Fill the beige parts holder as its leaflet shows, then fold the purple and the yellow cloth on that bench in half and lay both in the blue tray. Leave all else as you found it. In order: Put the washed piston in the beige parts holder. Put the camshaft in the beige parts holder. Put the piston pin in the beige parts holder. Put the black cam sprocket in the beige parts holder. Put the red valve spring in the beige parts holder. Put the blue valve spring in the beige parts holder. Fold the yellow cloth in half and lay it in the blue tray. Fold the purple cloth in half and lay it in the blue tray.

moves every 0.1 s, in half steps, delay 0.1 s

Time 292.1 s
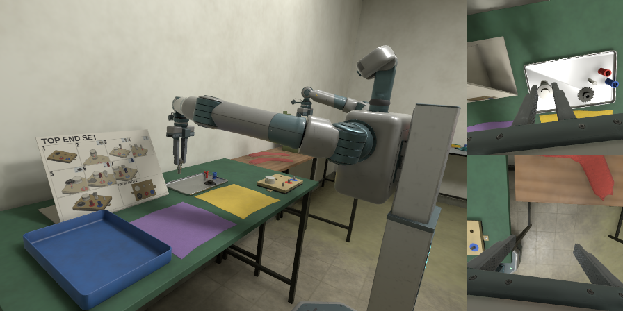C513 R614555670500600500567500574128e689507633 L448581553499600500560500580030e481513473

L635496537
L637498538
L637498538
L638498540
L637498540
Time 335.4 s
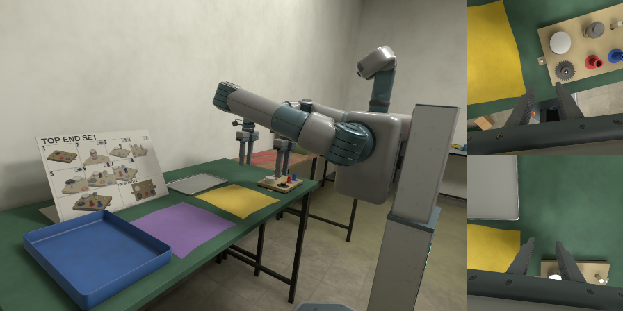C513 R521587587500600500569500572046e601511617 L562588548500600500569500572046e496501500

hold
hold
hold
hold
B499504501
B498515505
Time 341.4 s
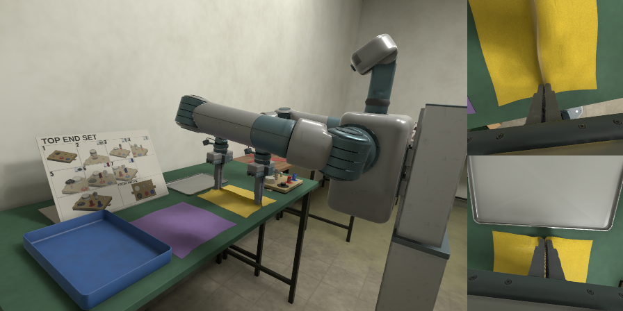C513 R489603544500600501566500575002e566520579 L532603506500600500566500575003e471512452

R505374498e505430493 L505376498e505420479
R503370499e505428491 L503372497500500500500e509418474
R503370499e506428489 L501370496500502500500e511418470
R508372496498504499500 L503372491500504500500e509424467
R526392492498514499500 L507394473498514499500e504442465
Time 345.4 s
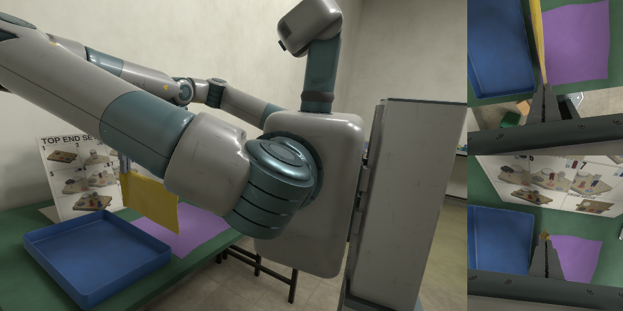C513 R413567456500600501559499580002e482499507 L459567422500600500559500580002e412489355

B503510503
hold
hold
hold
hold
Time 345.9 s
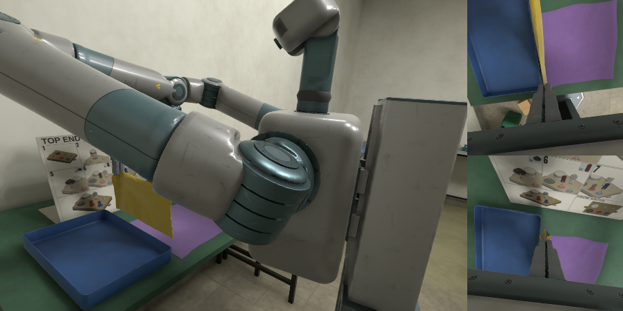C513 R411567455500600500559500581002e479499505 L458567421500600500559500581002e410489352

hold
hold
hold
R490516480 L490516480
R477534458 L475534457
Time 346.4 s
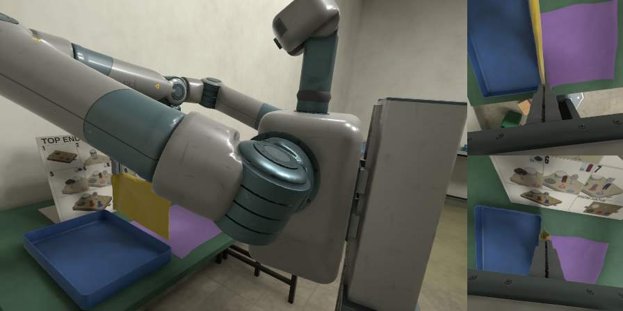C513 R411568454500600500559500581002e479499505 L457568420500600500559500581002e410489351

R464552439 L461552435
R455558429 L454560426
R454562426500502500500 L452564426500502500500e476554413
R455564429 L453566428e480552412
R456566433 L454566431
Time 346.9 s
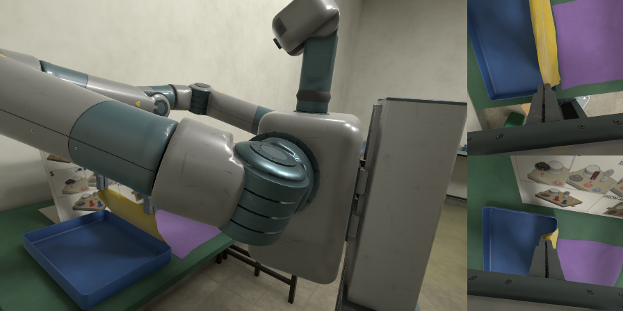C513 R402580441501600500560499580002e469506493 L448580406500600500560500580002e405499335

R455566435 L456566433
R456566438 L456566438
R457566440 L457566440
R461564444 L461564444
R462562446 L464562445e501546426
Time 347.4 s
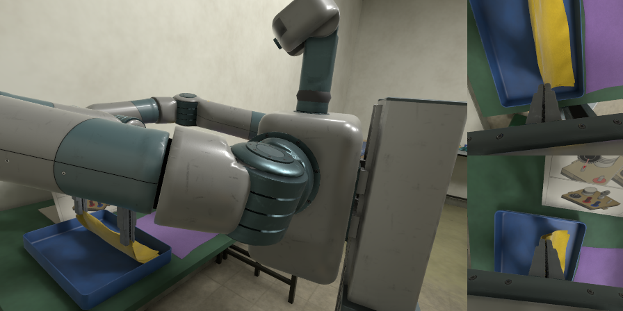C513 R392594428501600500560499580002e460516479 L439594394500600500560500580002e403511319

R465560449 L465560449e503542431
R467556454 L468558453e506540441
R470554458 L470554458e505538443
R473546463499500502514 L473546463500500500514e508534452
R481530470 L481530470
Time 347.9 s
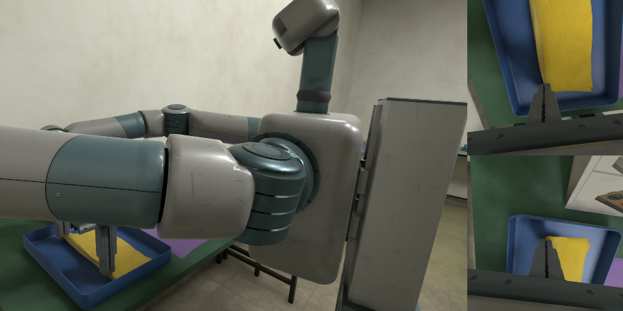C513 R385606418501600500560499580016e455525465 L432606384501600500560500580017e404519306

R485514476499500502504 L485514478499500502503
R486498478 L485498478
R485490476 L483490475
R488490481 L488490479
L494494487
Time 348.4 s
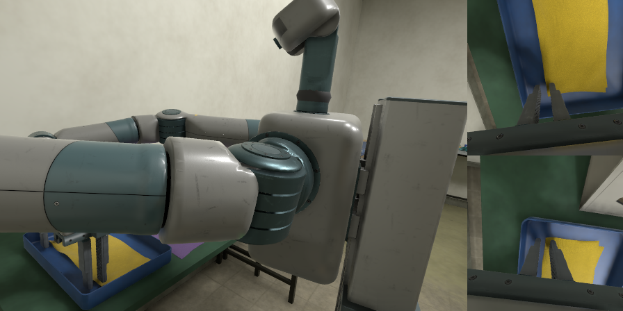C513 R381607413500600500560500580020e453527457 L428607379500600500560500580020e406520299

hold
L502498501500500500500
hold
hold
L502498501
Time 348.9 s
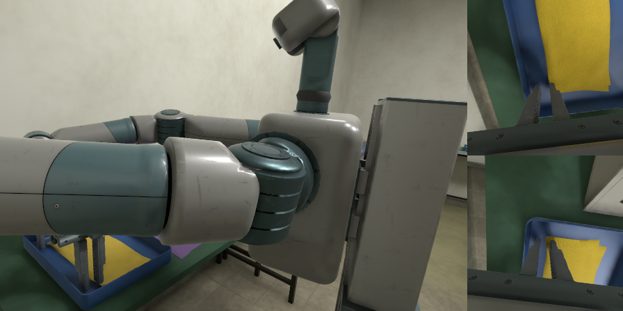C513 R381607413500600500560500580020e453527457 L427607378500600500560500580020e406520299

hold
R504496501
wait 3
R504498501
R504492501 L504492501
R504460501 L504460501
R507424505500500500503 L507422505500500500503
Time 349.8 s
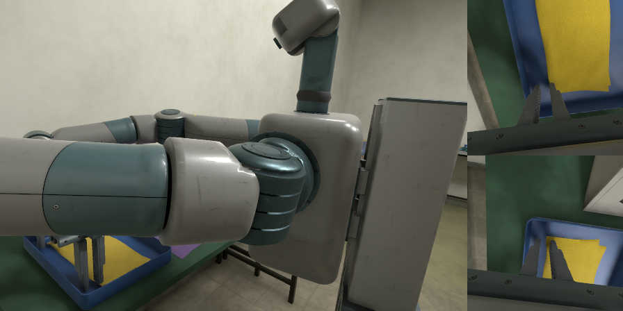C513 R381606413500600500560500580020e453526457 L427606378500600500560500580020e406519299

R525400524 L523400525e501438522
R548402549502498501503 L547402548500500500503e493430555
R573432577 L572432578
R589464595500498500504e546458633 L589464597500498500504
R599488605 L598488607
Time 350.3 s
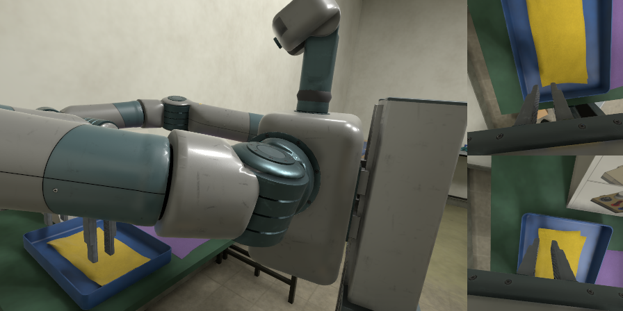C513 R388590420499600501559500581030e459514474 L435590386500600500560500580030e405507312

R602498608499500497503 L602498608500498500503
R604500607 L602500608e498488673
R604502607499500497504 L603500611500500500504e510488675
R604500609 L603500611e520490671
R604502609501498498503 L603500611501498498504e531494664
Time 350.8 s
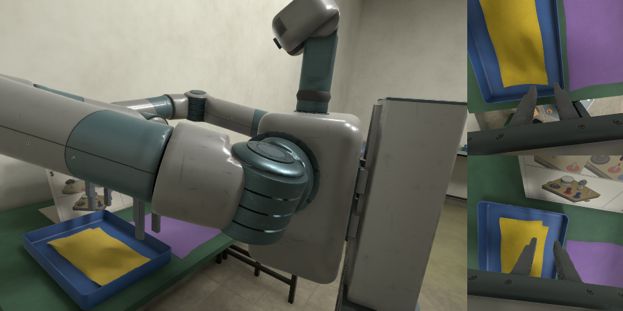C513 R408589442499600500559500581037e473510501 L454589408499600500559501581037e405504348

R604502609 L601500610
R602502606501498498504 L601502610501498498503
R602502606e600500595 L602502608
R599504603 L599506605
R588522593 L587522595
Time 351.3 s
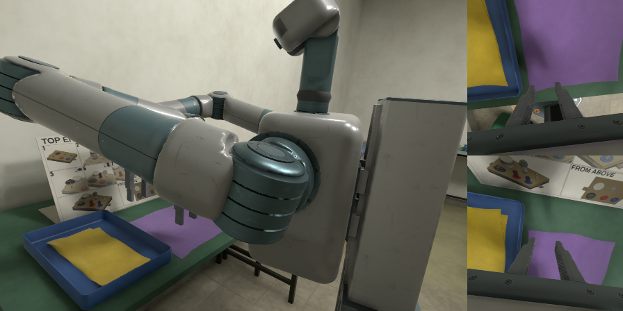C513 R429590464499600500558500581044e494510523 L475590431500600499558501581044e415504380

R573544575 L573544577
R548566549 L548564549
R525570524501498498503 L525570524503500499503e519544541
R511552506 L510552508e505534517
hold
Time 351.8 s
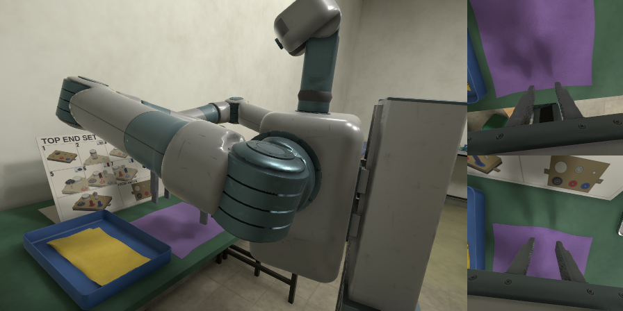C513 R441600477500600500558500582047e504517531 L487600444500600499558501581047e422511395

R503508499
L503500499502500501500
hold
hold
hold
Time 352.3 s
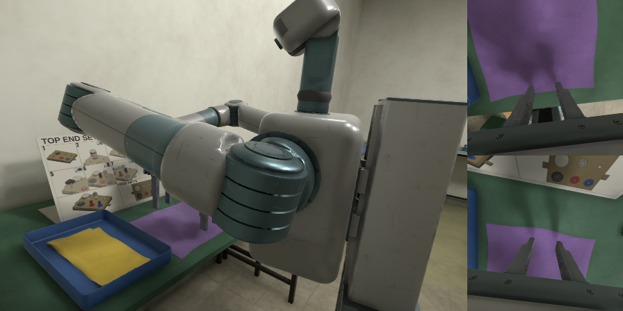C513 R441603477500600500557500582047e504517531 L487603445500600500558500581047e422512395

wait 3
R499496496 L499498497
hold
hold
R499498496
hold
hold
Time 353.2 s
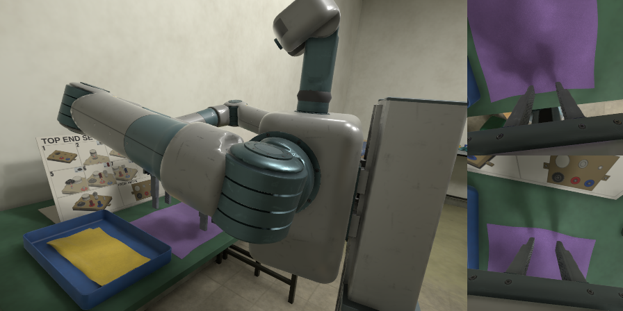C513 R441602477500600500557500582047e503517531 L487602445500600500558500582047e422512395

hold
R496516499500502500500 L494516492
R492534497500504500500 L489532488500502500500
R491544497e484524492 L489544488
R493542495e486522493 L493542491
R497528497 L498528495
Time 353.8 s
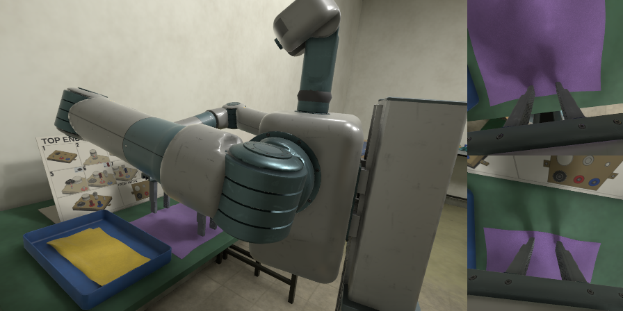C513 R439608477501600500559500581047e502520530 L485608443500600500559500581047e421516394

R501514498502500501494 L501514496499502502495
L501504496
R501504496500500500490 L499502496500500500490
R499504496500500500490 L499502496500500500490
R499504496500500500490 L498502493500500500490
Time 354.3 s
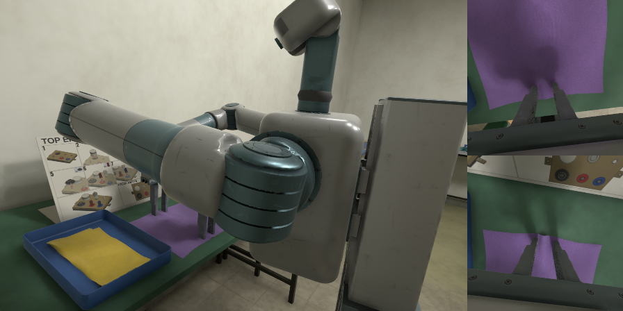C513 R439610477500600500559500581032e501521530 L485610443500600500559500581032e421517394

R499504496500500500490 L498502493500500500490
R499502496500500500490 L498502493500500500490
R499502496501500498490 L498502493500500500490
R499504496501500498493 L498502493500500500494
R499504496500500500493 L498502493500500500494
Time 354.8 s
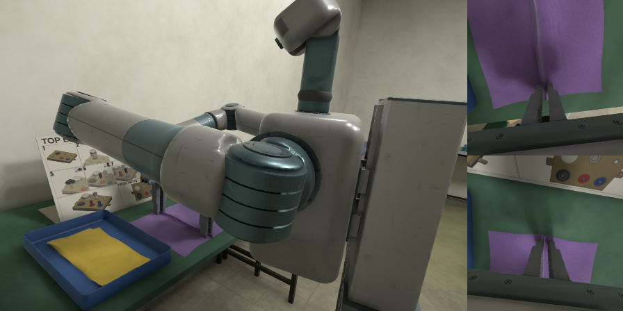C513 R438610476500600500559500581005e500521529 L485610442500600500559500581004e420517393

hold
L499502496499500502495
hold
hold
hold
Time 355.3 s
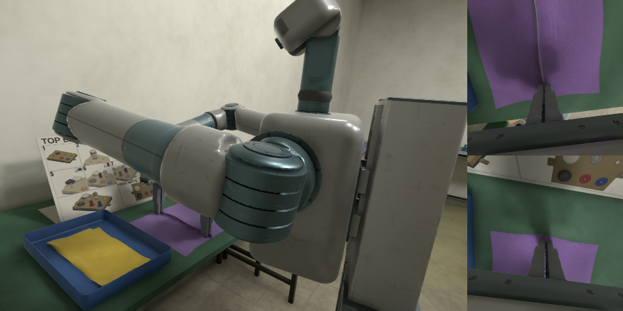C513 R438610476499600500559500581003e501521530 L485610442500600500559500581002e420517393

R503472499 L499470496
R503438499 L499438496
R501400498500502500495 L501402496
R501378496e511434498 L503382497
R502368494e509426493 L503370497
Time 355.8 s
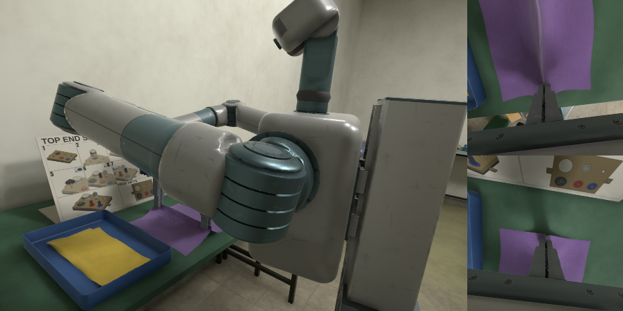C513 R438598476499600500559500580002e502514530 L484598442499600500559500581002e421509391

R500366494501500498500 L499366496
R486368485 L488368487e496422456
R470378472 L471378473e488428438
R443404450500498500500 L443406452e469448413
R420436431 L422436434e455474393
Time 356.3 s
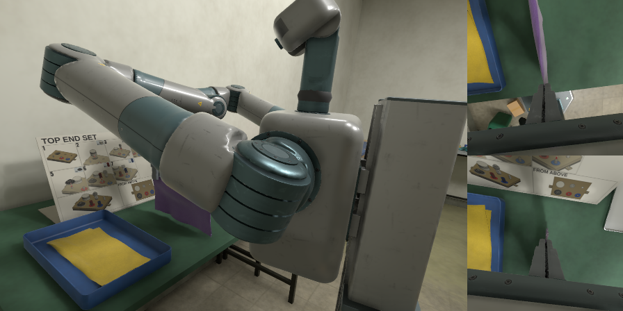C513 R434572473500600500559500581002e500500525 L480572439499600500559500581002e419493381

R402464418 L405464422500498500500e445498379
R397482415500498500500 L400482418e445510372
R405490422 L408490423498498499500e455514382
R422492432 L423494435498498499500
R450494457 L451494457
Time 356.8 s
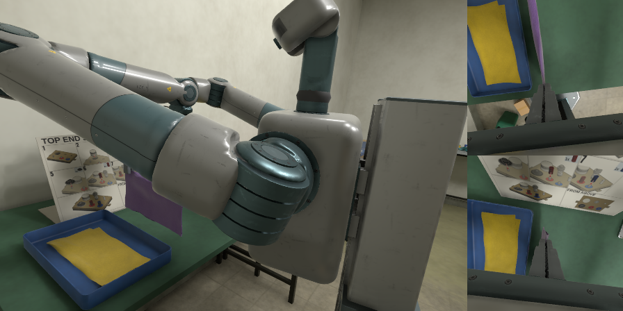C513 R415567457501600500558499581002e482498508 L461567424500600500558499581002e410493357

hold
R494498494
hold
hold
hold
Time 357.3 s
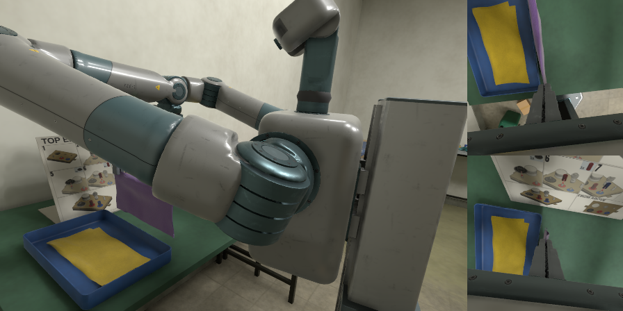C513 R412567454500600500558500581002e480498505 L458567421500600500558500582002e409493353

hold
hold
R504498501
hold
hold
